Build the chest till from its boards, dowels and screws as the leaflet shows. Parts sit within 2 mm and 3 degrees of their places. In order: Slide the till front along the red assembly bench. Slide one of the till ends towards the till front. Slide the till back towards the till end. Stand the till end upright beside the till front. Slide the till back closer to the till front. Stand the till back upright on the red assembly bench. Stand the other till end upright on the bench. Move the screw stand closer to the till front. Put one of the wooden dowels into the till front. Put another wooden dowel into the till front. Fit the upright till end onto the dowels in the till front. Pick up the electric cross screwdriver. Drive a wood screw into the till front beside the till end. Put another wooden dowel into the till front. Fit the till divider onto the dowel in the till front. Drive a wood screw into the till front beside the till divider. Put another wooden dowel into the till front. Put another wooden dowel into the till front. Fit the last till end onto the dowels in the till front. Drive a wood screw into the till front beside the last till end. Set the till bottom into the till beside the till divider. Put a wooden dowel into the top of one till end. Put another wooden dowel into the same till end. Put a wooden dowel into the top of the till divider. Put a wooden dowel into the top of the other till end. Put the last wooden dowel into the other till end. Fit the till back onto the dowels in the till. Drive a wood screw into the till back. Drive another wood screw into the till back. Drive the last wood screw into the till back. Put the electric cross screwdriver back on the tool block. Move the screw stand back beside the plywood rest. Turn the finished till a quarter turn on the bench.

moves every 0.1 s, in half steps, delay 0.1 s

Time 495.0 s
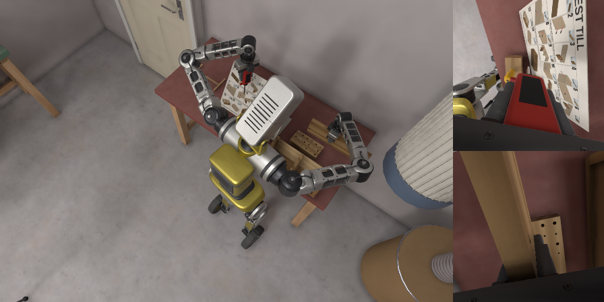C565 R633852432500600501437501422018e635784361 L521796495497600500589502545042e454768498

R461422398
R462422396
R460422395
R460422395
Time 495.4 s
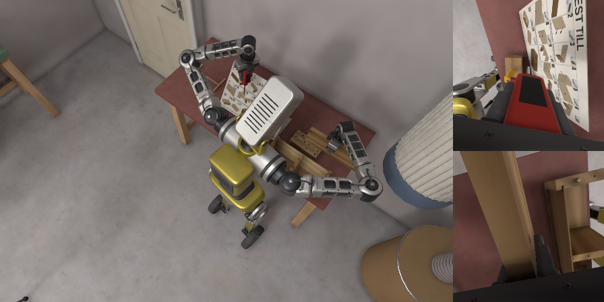C565 R624835409500600501437501422018e634778337 L521796495497600500589502545042e454768498

R461422398
R458428411500494503500
R452440434505486507500
R441464487514470514500
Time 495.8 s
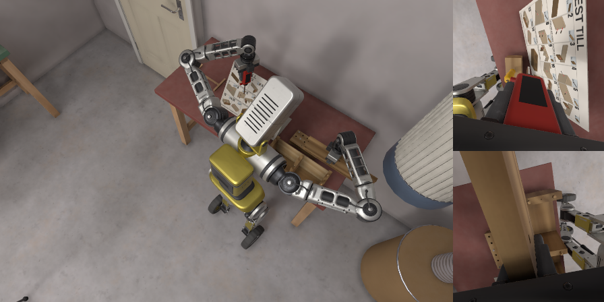C565 R615820391498600503441501419018e627777318 L521796495497600500589502545042e454768498

R429488541527452521500e500494497
R418498575537442527500
R407498590546440529500
R400490595553442529500
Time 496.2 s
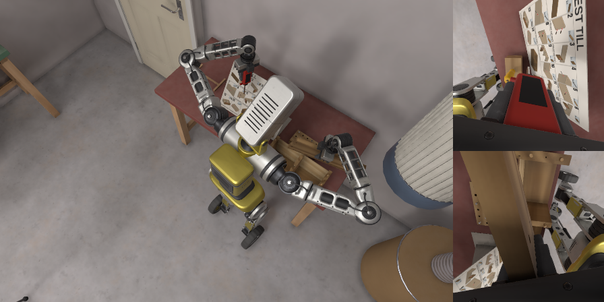C565 R597819404473593524477518404018e629778321 L521796495497600500589502545042e454767498

R399478596556446529500
R400466595562454528500
R401456590568460530500
R403440584573470530500e515534542
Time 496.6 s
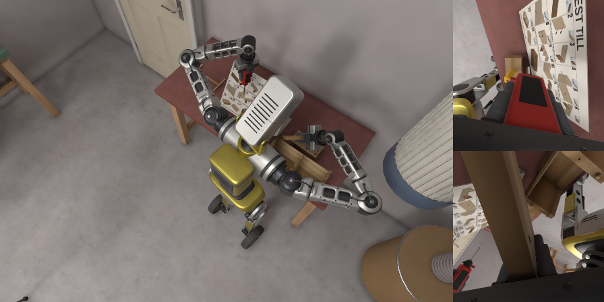C565 R575813424441567545503558419018e633783332 L521796495497600500589502545042e454767498

R413428582577480528500e511540547
R433422579580494525500e508554545
R455420579580508525500e502562550
R481422576572522521500e500544548
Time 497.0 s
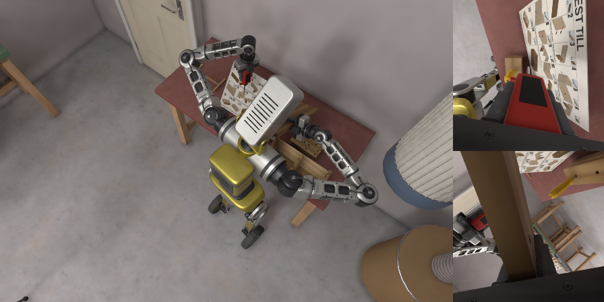C565 R560799440428526564495591458018e635791341 L521796495497600500589502545042e454767498

R497426572566534519500e504502549
R513442561554540515500e506456553
R537468557538550507500e502454555
R546482551528554504500e500480556
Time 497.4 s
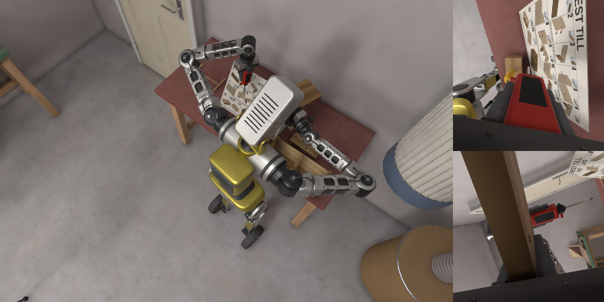C565 R562786456452482586479597509018e636790355 L520796495497600500589502545042e454768498

R564508551514566498500e493492563
R577536545501574493500e491494569
R578568531481572488500e488496567
R569584513468564485500e486500560
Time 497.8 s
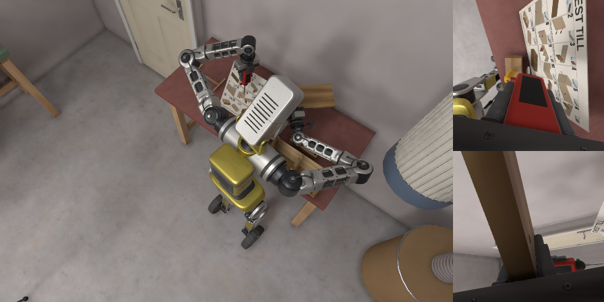C565 R575791465494480598488597519018e634788365 L520797495497600500589502545042e454767498

R548570500468548485500e486506547
R528552497476530489500e490506533
R514526498487514494500e495498516
Re500498503
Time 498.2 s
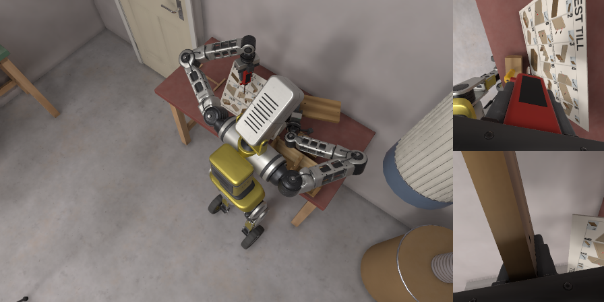C565 R584806465525500597500600500018e631789376 L521796495497600500589502545042e454767498

hold
hold
R500496500501500498500
hold
B499500496
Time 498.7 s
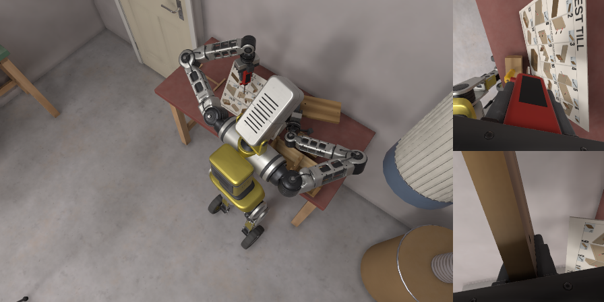C565 R585806465525500597500600500018e631789376 L521796495497600500589502545042e454767498

B496500486
B492500473
R501498496 B488500460
L501496498 B485501449
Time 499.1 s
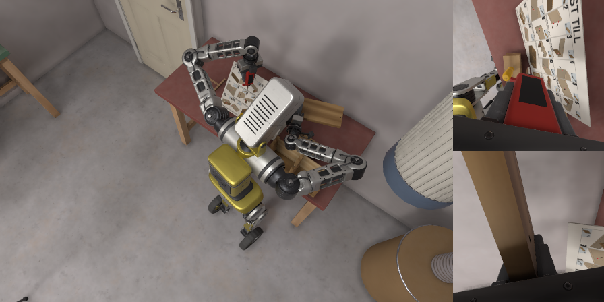C565 R589806458533500595500600500018e628789365 L527796492497600500593503538042e461767500

B483501441
L501498498 B481501434
B480501429
R499496497 B479502427
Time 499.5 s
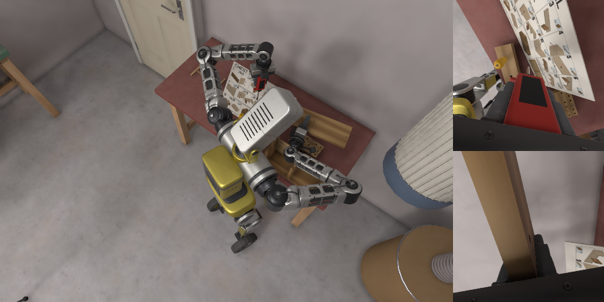C565 R595806439548500588500600500018e620789345 L540796484497600500598503521042e474767503

B480502428
B481501432
B482501438
B484501445
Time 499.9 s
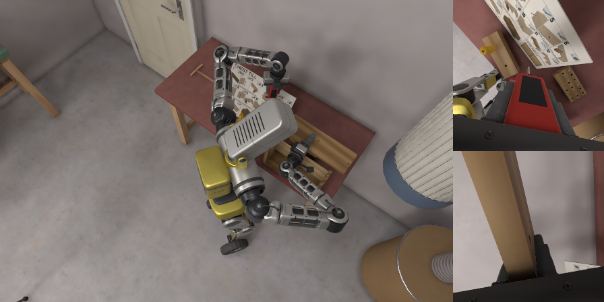C565 R598806412568500573500600500018e596789311 L556796469497600501600503497042e498767503

B487501455
L498498502 B491500467
R500500502 B495500480
B497500495
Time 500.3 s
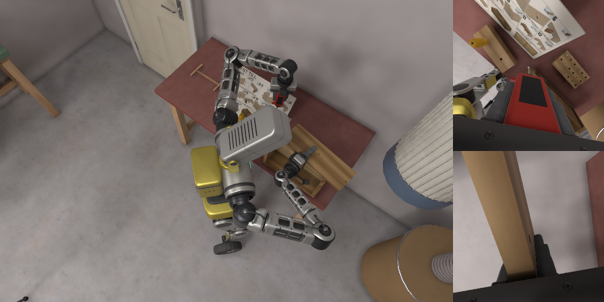C565 R597806400575500566500600500018e585789300 L561796461498600502599502486042e508767501

R500498504 L498498502 B490500512
B476499530
L492496501 B464499545
R490494499 B459498550
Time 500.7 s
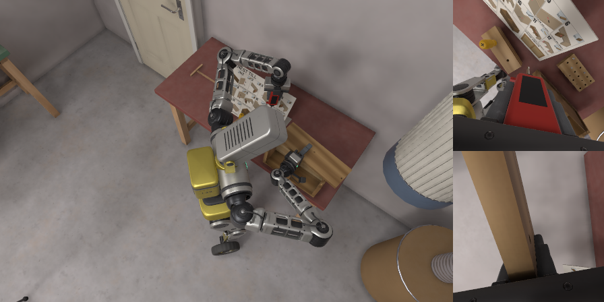C565 R589806406571501570499600500018e583790303 L549796464497600501600503492042e497767501

B463498545
L502498498 B475499530
B490500512
R506500499 L506500499
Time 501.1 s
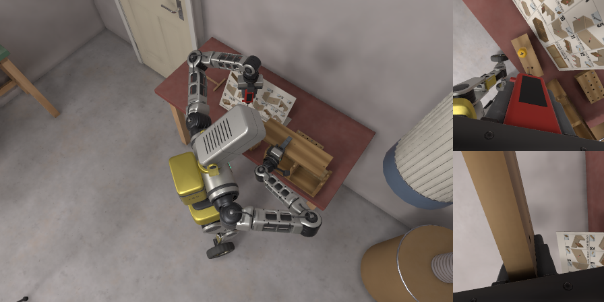C565 R569805413563500578500600500018e576790313 L523796467498600501600502504042e464768497

R506500500
hold
hold
hold
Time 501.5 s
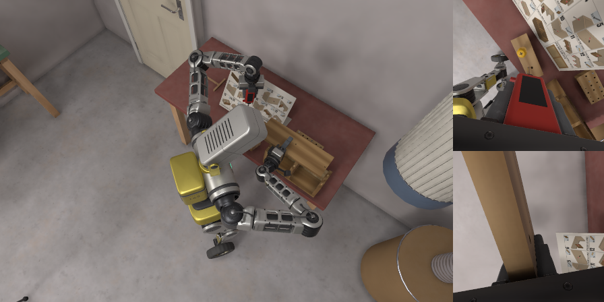C565 R571806413563500578500600500018e576790313 L524796467497600501600502504042e465768497

hold
hold
R500502500
R506520501
R515546506
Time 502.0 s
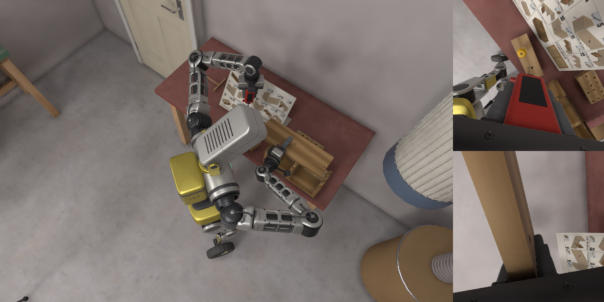C565 R571806413563500578500600500018e576790313 L524796467498600501600502504042e465768497

R529582509e496544501
R541610510e491558502
R543622509e488564507
R541620508e486560513
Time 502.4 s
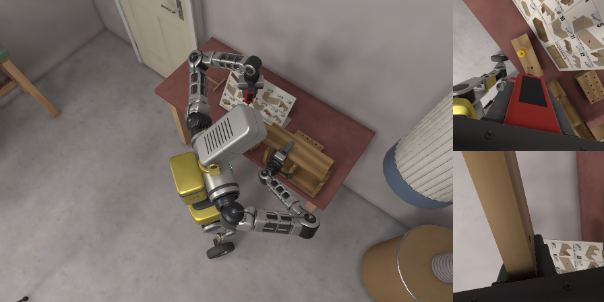C565 R578827416563500578500600500018e575803313 L524796467498600501600502504042e465768497

R531592508e488546516
R521560505e492528517
R512528503
R504508501
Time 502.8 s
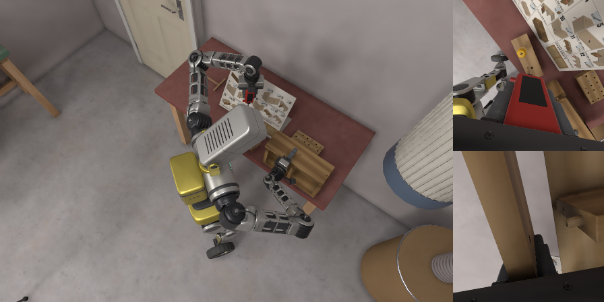C565 R584844417563500578500600500018e573810315 L524796467498600501600502504042e465768497

hold
hold
hold
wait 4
R500500500500502498500
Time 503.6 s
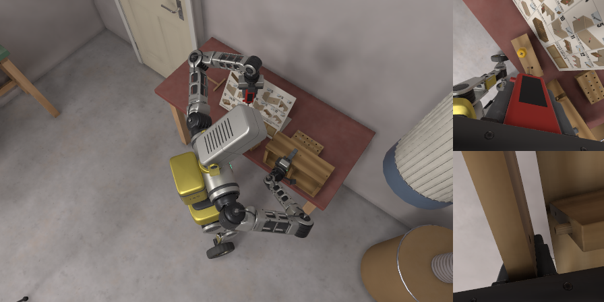C565 R585846417563500578500600500018e573810316 L524796467498600501600502504042e465768497

R502504500
R502510499
R502512499499502498500
R500516498
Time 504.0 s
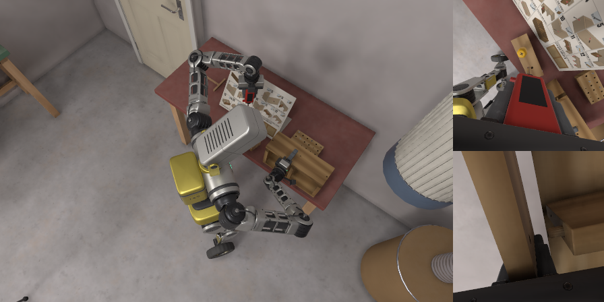C565 R585848417564500577500600500018e572812316 L524796467498600501600502504042e465768497

R500516500
R500514500500500500500
R498510500
R498508500
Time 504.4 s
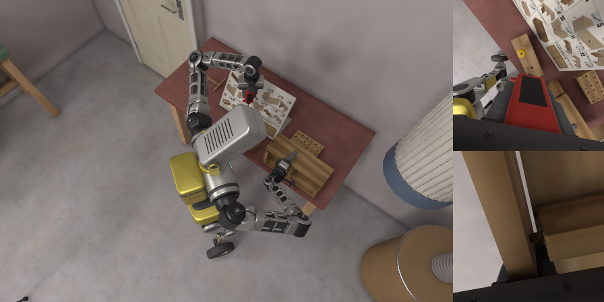C565 R585851417564500577500600500018e571814317 L524796467498600501600502504042e465768497

R498510500
R498512500
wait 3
R498508500
R499504498
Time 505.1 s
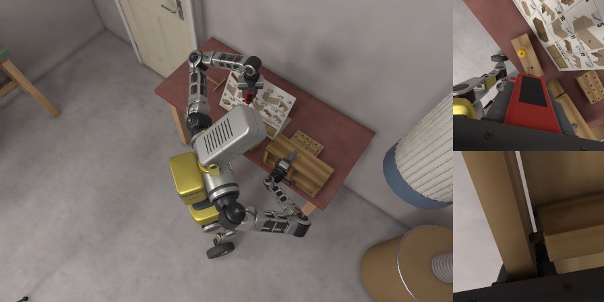C565 R585851417564500577500600500018e571814317 L524796467498600501600502504042e465768497

R498502500
R496500499
hold
R497500497
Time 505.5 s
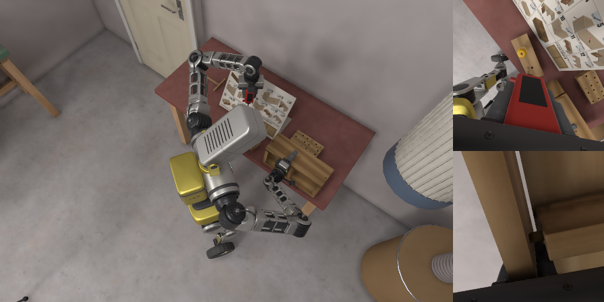C565 R585851417564500577500600500018e571814317 L524796467498600501600502504042e465768497

R499500496500498500500
hold
R502500499
hold
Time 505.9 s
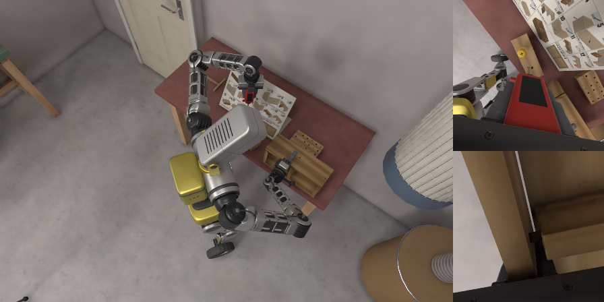C565 R585851417564501577500600499018e571814316 L524796467498600501600502504042e465768497

R501496504500500498500
R501496506
hold
R499496506
R497496503500502498500
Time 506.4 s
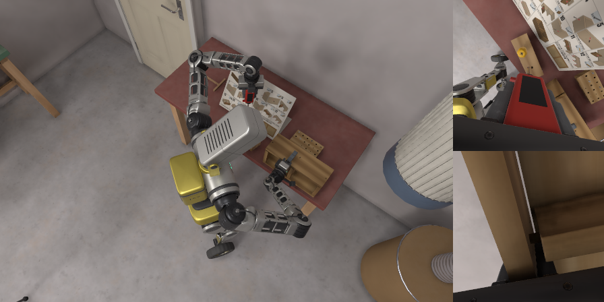C565 R585851417564500577500600500018e571814316 L524796467498600501600502504042e465768497

hold
R498496500
R499496498500504500500
R500496498
R502496499e502496507
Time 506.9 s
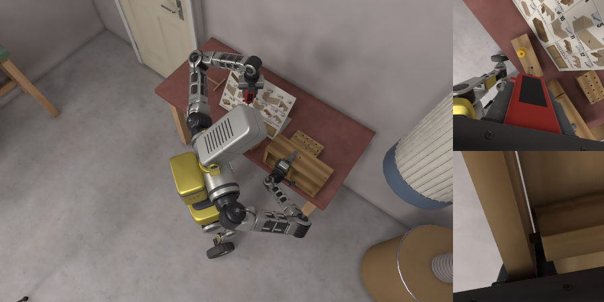C565 R585851417564500577500600500018e571814316 L524796467497600501600502504042e465768497

R504496501
R503496503500504498500
R503496505
R501496504
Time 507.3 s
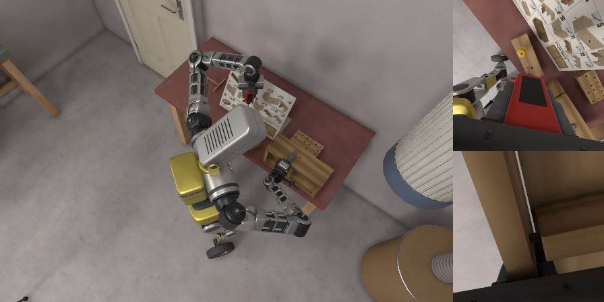C565 R585851417565500576500600500018e571814317 L524796467498600501600502504042e465768497

R498496501
R496496501499500498500
R496496499
R497498497
R499502498
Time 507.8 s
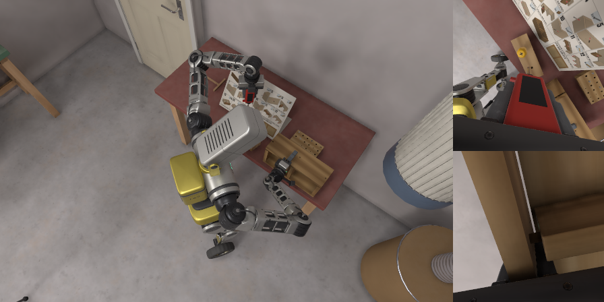C565 R585851417565500576500600500018e571814317 L524796467497600501600502504042e465768497

R499506498
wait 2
R499502498
R499500498
R499498498
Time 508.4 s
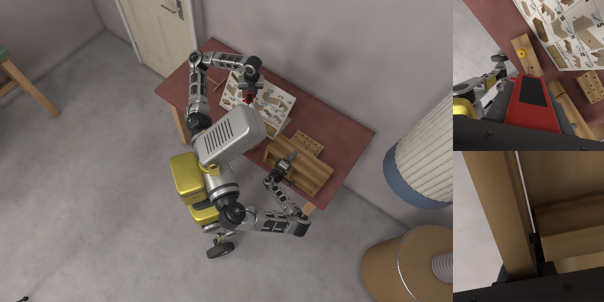C565 R585851417565500576500600500018e571814317 L524796467498600501600502504042e465768497

R499498498500498500516
hold
hold
R500500500
R498500500
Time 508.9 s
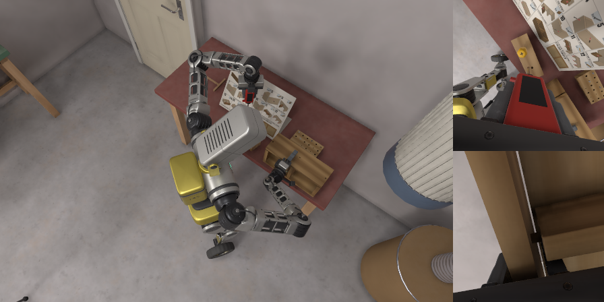C565 R585851417564500577500600500034e571814317 L524796467498600501600502504042e465768497

R490500489
R481500477
R468500463e498500475
R460502453e495502470
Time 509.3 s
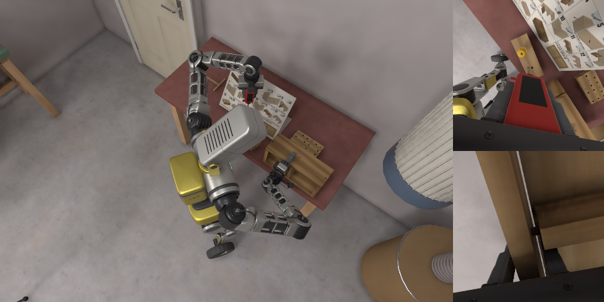C565 R581851412564500577500600500034e571814313 L524796467498600501600502504042e465768497

R464502460e495504472
R476500471e497502481
R489500485
hold
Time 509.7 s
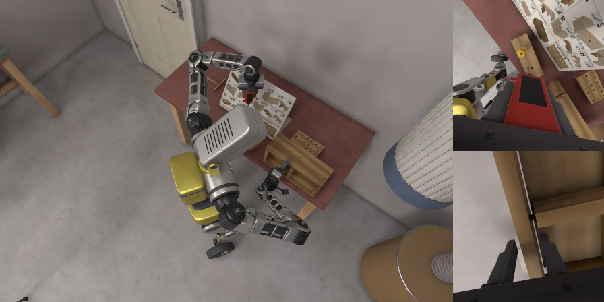C565 R576851406564500577500600500034e570815309 L524796467498600501600502504042e465768497

hold
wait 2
R491498485500500502500
R484494465499500504466
R490486440501500511500e488488431
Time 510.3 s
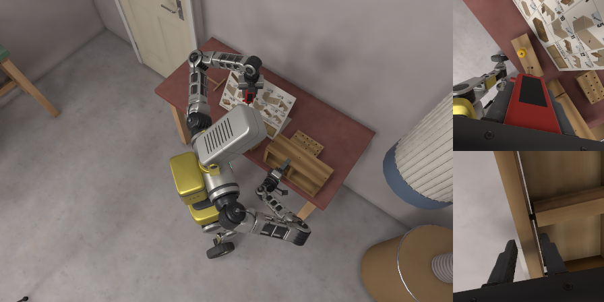C565 R574851403564501577499600500034e570814305 L524796467498600501600502504042e465768497

R504474425502500519500e479474402
R535466443503502530500e485452412
R562458476505504540500e497432444
R562458515506506551500e512432486
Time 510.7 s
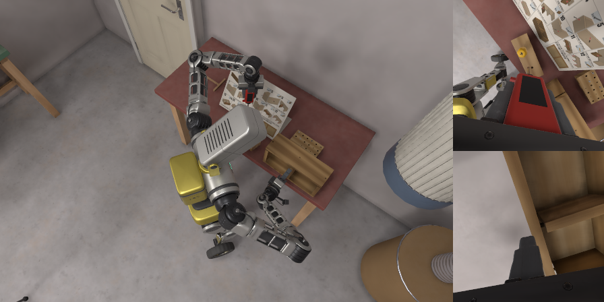C565 R579845390564511576481598501000e567804288 L524796467498600501600502504042e465768497

R550460541506510559500e522440520
R533460543505516563500e525440533
R516456535505520565500e521436532
R499454522505522563500e516434529
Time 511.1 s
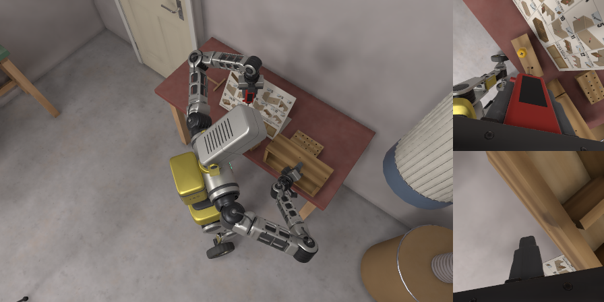C565 R588835398560536571440580510000e572791293 L524796467498600501600502504042e465767497

R489454512503526563500e508434525
R490454508502530560500e505436528
R495458511500534560500
R502478515497538561500
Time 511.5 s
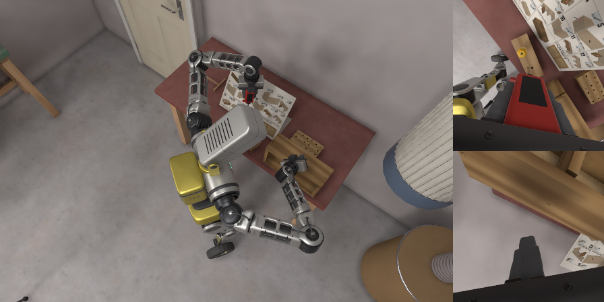C565 R587825401551561561415545527000e573777299 L524796467498600501600502504042e465768497

R506508518495544561500
R504540516493552560500
R501560513490556559500e511512564
R500562508486560556500
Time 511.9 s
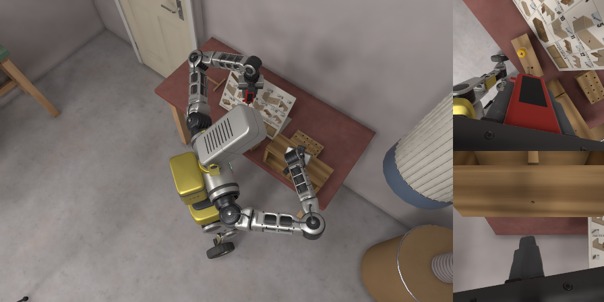C565 R588828405536584542419506558000e576776312 L524796467498600501600502504042e465768497

R497556503483564553500
R496546501480566547500
R496540501477566542500
R494534501477560534500
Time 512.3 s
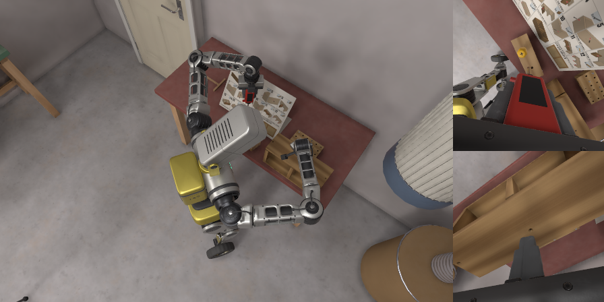C565 R588840406514598516458491590000e576781327 L524796467498600501600502504042e465768497

R494532501480548524500
R496532499486528513500e494508532
R498530500495512505500e498508518
R498526500498504501500
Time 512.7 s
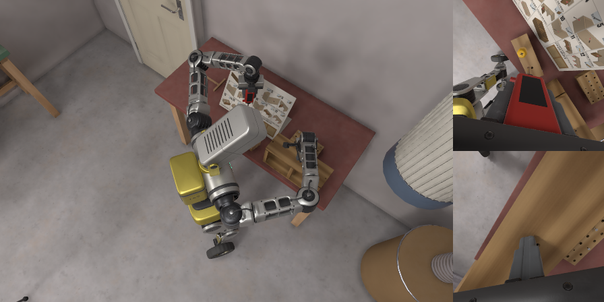C565 R587847406500600501488500599000e575784335 L524796467498600501600502504042e465768497

R498526500
R500526500
R498534500
R498538500
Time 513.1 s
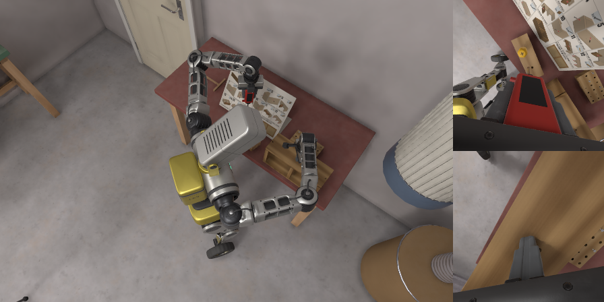C565 R587850406500600500490500599000e575785336 L524796467498600501600502504042e465767497

R498540500
hold
R500540500
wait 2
R500528502
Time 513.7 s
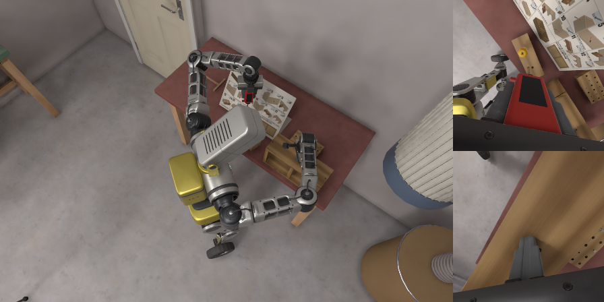C565 R587850406500600500490500599000e575786336 L523796466498600501600502504042e465768497

R500516500
R510496494
R523480483
R550474465
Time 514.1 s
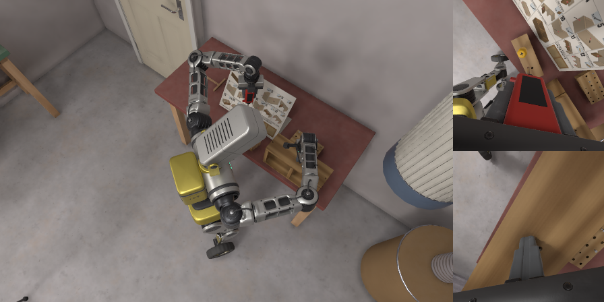C565 R589848405500600499489501599000e575785334 L524796467498600501600502504042e465768497

R569484447
R579494437e506496460
R582498434e503496462
R575502438e503500472
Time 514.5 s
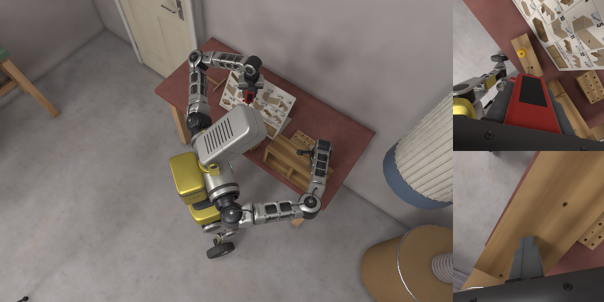C565 R606846391500600500489500599000e576784326 L524796467498600501600502504042e465768497

R564510448
R541518467
R520524486
R507526498
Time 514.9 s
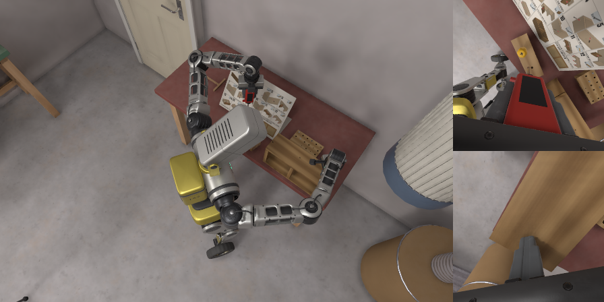C565 R615849384500600500489500599000e577786323 L524796467498600501600502504042e465768497

R501526502
R500534502
R500542502
R500546500
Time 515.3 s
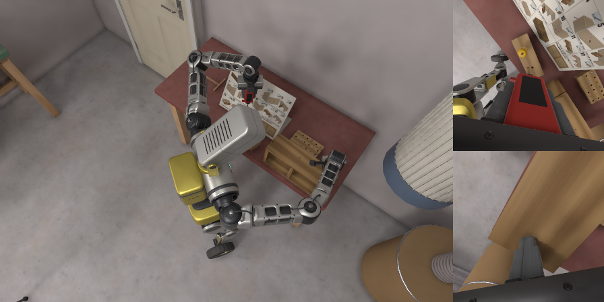C565 R616850384500600500489500599000e577787324 L523796467498600501600502504042e465768497

R500550500
hold
hold
R500536500
R500522502
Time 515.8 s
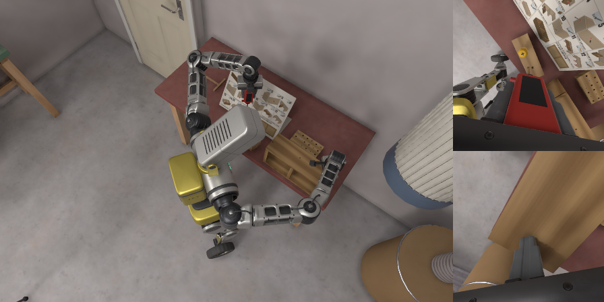C565 R616850384500600500489500599000e577788324 L523796467498600501600502504042e465768497

R496500507
R486480515
R463472534e499478506
R439476549e499480514
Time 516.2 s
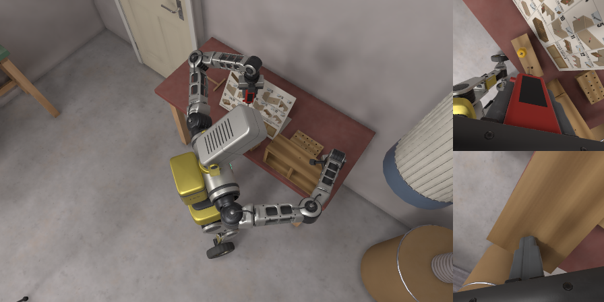C565 R615849385499600499489500599000e577787325 L524796467497600501600503504042e465768497

R425490562e496488524
R420498567e495492536
R415500568
R415500570
